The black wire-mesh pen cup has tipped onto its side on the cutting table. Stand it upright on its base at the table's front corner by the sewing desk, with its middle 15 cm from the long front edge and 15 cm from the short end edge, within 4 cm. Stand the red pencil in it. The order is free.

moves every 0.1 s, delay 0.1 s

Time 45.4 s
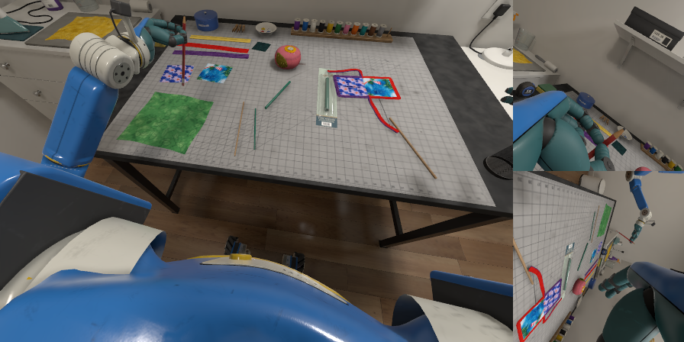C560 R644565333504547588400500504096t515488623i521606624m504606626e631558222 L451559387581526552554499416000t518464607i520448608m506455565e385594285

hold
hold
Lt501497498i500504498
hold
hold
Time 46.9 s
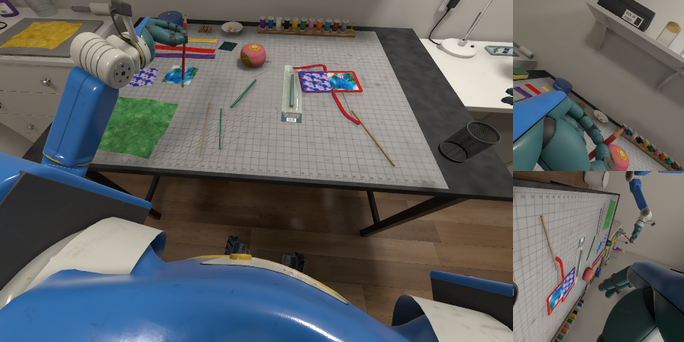C560 R645565333504547588400500504096t515488623i521606624m504606626e629558223 L452559387581526552554499416000t519464607i519448608m506455565e383594284

B508442464
B508438462
B509435460
B509432458
B509430457
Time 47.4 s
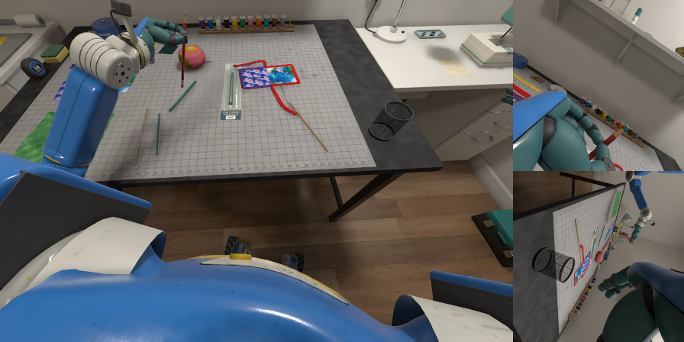C560 R644565333504547588400500504096t515488623i521606624m504606626e628558224 L451559387581526552554499416000t519464607i519448608m506455565e381594283

B510429456
B510429456
B509431457
B509432458
B509434459
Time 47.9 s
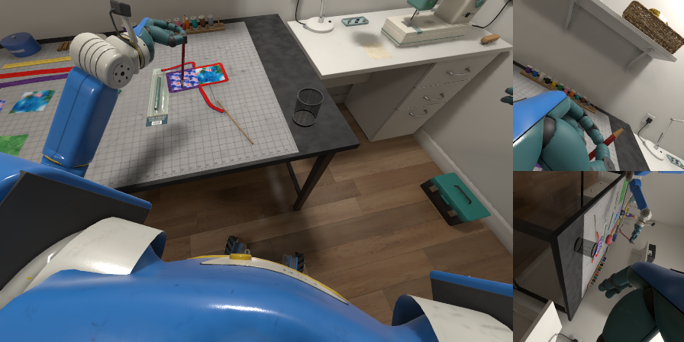C560 R644565333503547588400500504096t516488623i521606624m504606626e626558224 L451559387581526552554499416000t519464607i519448608m506455565e380594283

B508438461
B508441464
B508445466
B507451469
Lt499496498 B506456473
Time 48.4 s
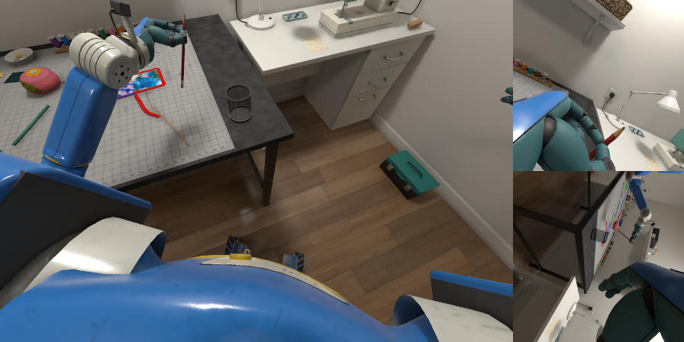C560 R644565333503547588400499504096t515488623i521606624m504606626e627558224 L451559387581526552554499416000t519464607i519448608m506455565e380594284

B506463477
B505469480
B504476485
B503483490
B501491494
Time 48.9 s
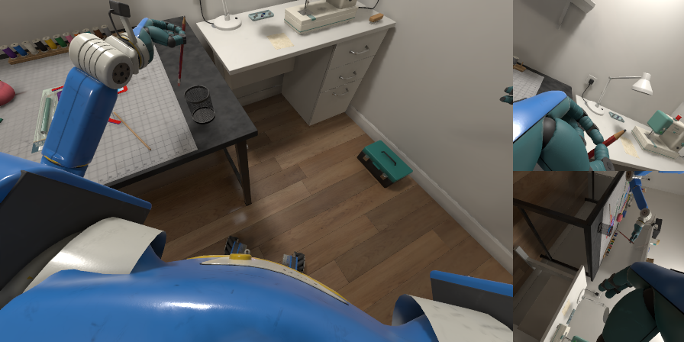C560 R643565333503547588400499504096t515488623i521606624m504606626e628558223 L450559387581526552554499416000t518464606i519448608m506455565e382594284

hold
hold
hold
hold
hold
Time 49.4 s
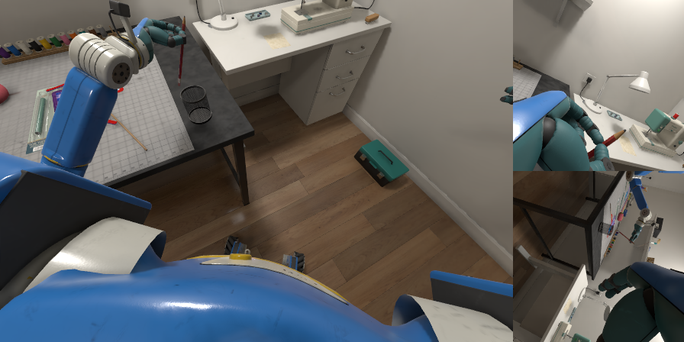C560 R644564333504547588400500504096t515488623i521606624m504606626e631558222 L450559387581526552554499416000t518464606i519448608m506455565e385594285

hold
hold
hold
hold
hold
hold
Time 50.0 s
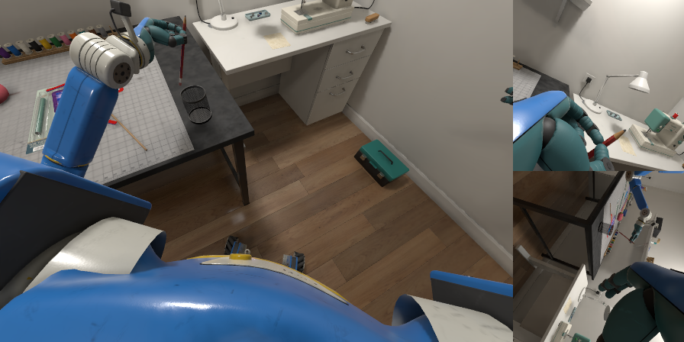C560 R644565333504547588400500504096t515488623i521606624m504606626e631558222 L451559387581526552554499416000t518464606i519448608m506455565e385594285

hold
hold
hold
hold
hold
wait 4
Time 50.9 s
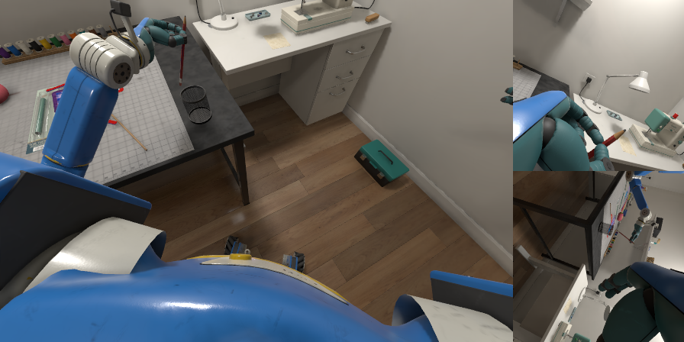C560 R644565333504547588400500504096t515488623i521606624m504606626e630558222 L451559387581526552554499416000t518464606i519448608m506455565e385594285

hold
hold
hold
hold
hold
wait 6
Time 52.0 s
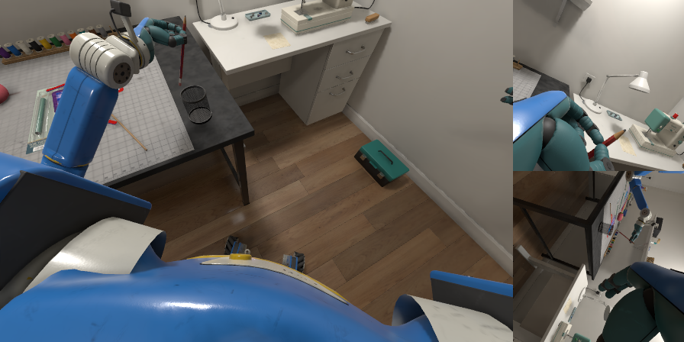C560 R644565333504547588400500504096t515488623i521606624m504606626e631558222 L451559387581526552554499416000t518464606i519448608m506455565e385594285

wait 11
L505504499503501497500t500497499i501505497
L510511499505501494500
L509524498505501494500
L503534497503501495500
L497542495
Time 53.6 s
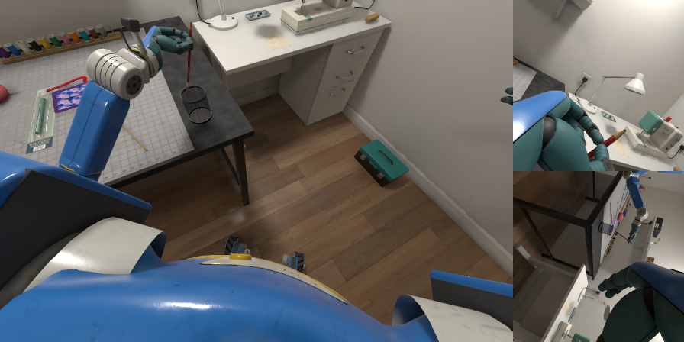C560 R644565333504547588400500504096t515488623i521606624m504606626e630558222 L454564387583519552553500415000t518464607i519448608m506455565e389601281

L494543495
L493537496e501509478
L494530497e500505483
L496523497e500503488
L497515498
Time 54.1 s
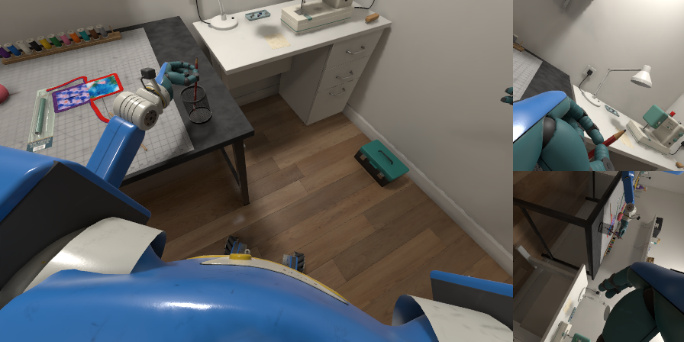C560 R644565333503547588400500504096t515488623i521606624m504606626e631558222 L452583385584516552552500415000t518464607i519448608m506455565e392608269

L498508498
L499502499
hold
hold
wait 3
L500498499
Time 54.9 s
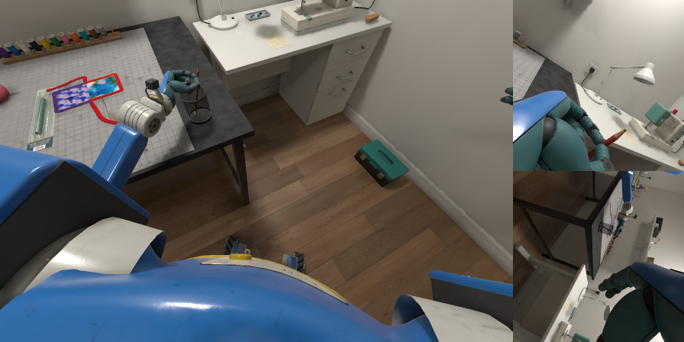C560 R644565333504547588400500504096t515488623i521606624m504606626e630558222 L452588385584517552552500415000t518464607i519448608m506455565e392608267

hold
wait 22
Lt500498500i501503498
Lt500499500i500501500
Lt500502500i500498500
Lt500505501i499496500
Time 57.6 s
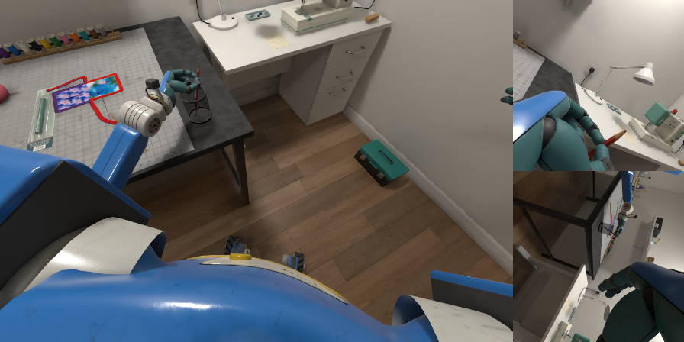C560 R644565333504547588400500504096t515488623i521606624m504606626e630558222 L452588385584517552552500415000t518464607i519448609m506455565e392609267

Lt500508499i499489499m500500501
Lt499512500i498484499m500499503
Lt500507500i499488499m500501507
Lt500503500i499494500m500501507
hold
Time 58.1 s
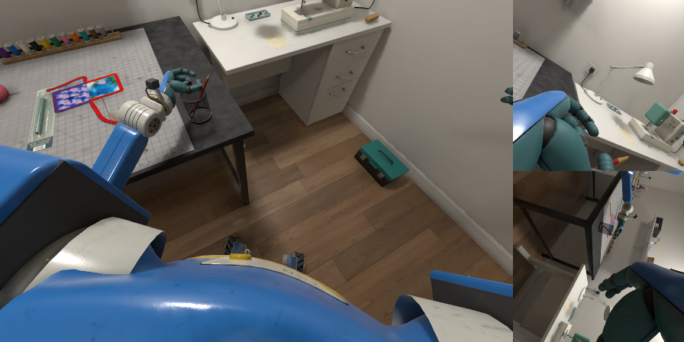C560 R644565333504547588400500504096t515488623i521606624m504606626e630558222 L452588385584517552552500415017t517476607i517432607m506456570e392609267

Lm500500502
L497497498m500500501
L490491494
L482485490
L472479487
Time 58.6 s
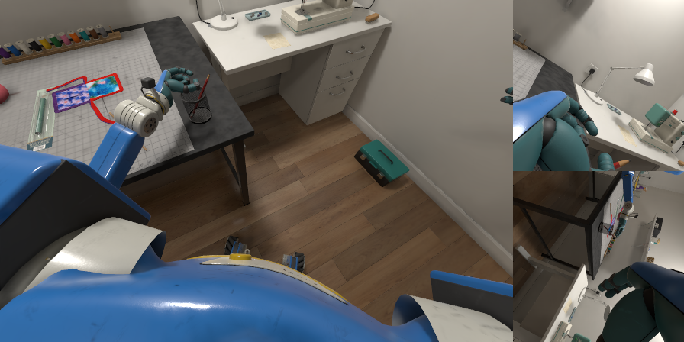C560 R644565333503547588400500504096t515488623i521606624m504606626e630558222 L449586383584517552552500415017t517475607i517431608m506456574e390608266

L465476487
L459476492
L456478497
L453479500e466450488
L456482501e469446489
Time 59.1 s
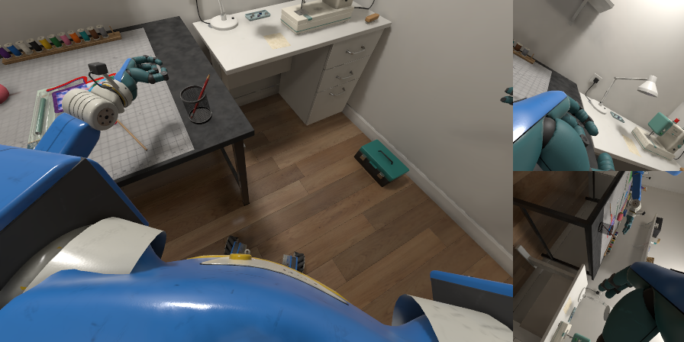C560 R644565333503547588400500504096t515488623i521606624m504606626e631558222 L430575379584517552552500415017t517475607i517431608m506456574e375592260

L462484501e475447491
L470487501e482454494
L480491500e489466496
L488494500e494479498
Le498491500
